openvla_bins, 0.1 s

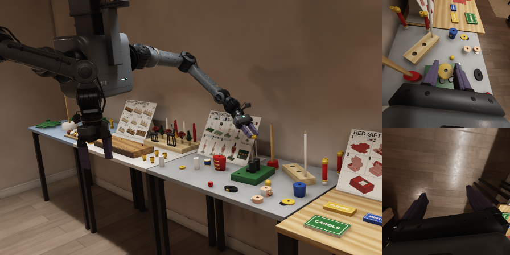R -307 106 1239, 7 97 23, 50 -24 83, 94. L 324 37 1989, 48 74 -47, -82 19 -54, 36. Base. Camera 1532, -7 -97 -23

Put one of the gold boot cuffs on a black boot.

128 128 128 128 128 128 255 131 130 124 128 128 128 1 128 128 128
